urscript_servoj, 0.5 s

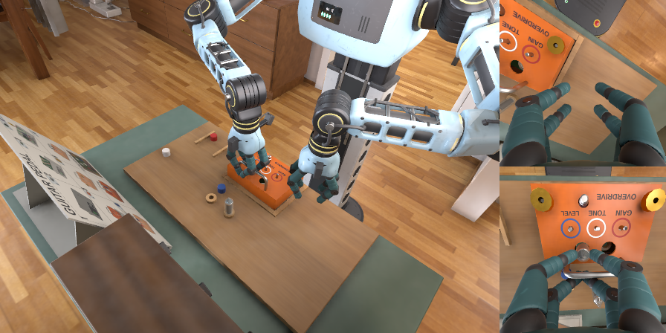R joints 64 16 -83 86 68 -86 -22, 446 -3 92, -3 4 -100, 0 100 4, 14, tips 18 -14 130, 19 16 130, -19 4 131, -19 -6 130. L joints 59 48 -78 114 68 -87 4, 404 161 110, -2 -1 -100, -50 87 0, 34, tips 19 25 131, 19 -25 131, -19 -25 131, -19 25 131. Torso joints 706. Base. Camera 875 367 665, -54 -46 -71, -68 73 5
servoj([1.1157, 0.2847, -1.4494, 1.4969, 1.1797, -1.4941, -0.3773]) # right
rq_move(223) # right
set_thumb([0.018, -0.014, 0.130]) # right
set_index([0.019, 0.016, 0.130]) # right
set_middle([-0.019, 0.004, 0.131]) # right
set_ring([-0.019, -0.006, 0.130]) # right
servoj([1.0377, 0.8442, -1.3667, 1.9833, 1.1889, -1.5238, 0.0626]) # left
rq_move(178) # left
set_thumb([0.019, 0.025, 0.131]) # left
set_index([0.019, -0.025, 0.131]) # left
set_middle([-0.019, -0.025, 0.131]) # left
set_ring([-0.019, 0.025, 0.131]) # left
set_torso([0.706])
set_base([0.000, 0.000, 0.0000])

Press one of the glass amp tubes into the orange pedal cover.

servoj([1.1039, 0.2795, -1.4568, 1.4795, 1.1690, -1.4781, -0.3852]) # right
rq_move(255) # right
set_thumb([0.018, 0.004, 0.121]) # right
set_index([0.019, -0.012, 0.115]) # right
set_middle([-0.019, -0.024, 0.111]) # right
set_ring([-0.019, 0.021, 0.112]) # right
servoj([1.0378, 0.8435, -1.3666, 1.9809, 1.1896, -1.5236, 0.0610]) # left
rq_move(179) # left
set_middle([-0.019, -0.026, 0.131]) # left
set_ring([-0.019, 0.025, 0.130]) # left
